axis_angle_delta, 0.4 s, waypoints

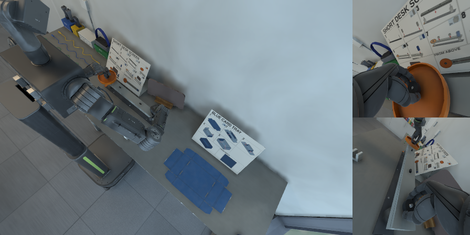R 403 -254 136, -1 -2 -100, 39 92 -2, 22, tips 12 22 104, 20 56 105, 5 57 105, -8 33 52, -17 33 47. L 411 246 142, 0 0 -100, -79 -61 1, 22, tips 14 -22 104, 20 -57 105, 5 -56 105, -8 -34 51, -18 -33 47. Base. Camera -65 -666 1251, 44 21 -87, 62 -78 12

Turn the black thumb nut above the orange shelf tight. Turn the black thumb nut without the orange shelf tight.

right position: 0.2 0.4 0.0; rotation: 0.01 -0.02 -1.00 54.0; gripper: 0.8; thumb: 0.3 1.9 -0.6; index: -0.1 -1.0 -0.3; middle: 0.0 -1.1 -0.4; ring: 0.0 0.0 -0.3; little: 0.0 0.1 -0.3
left position: 0.1 -0.3 0.1; rotation: 0.00 -0.01 -1.00 55.6; gripper: 0.7; thumb: 0.1 -1.9 -0.6; index: -0.1 0.9 -0.3; middle: 0.0 1.0 -0.3; ring: 0.0 0.0 -0.2; little: 0.1 0.0 -0.2
base: 0.0 0.0 0.0
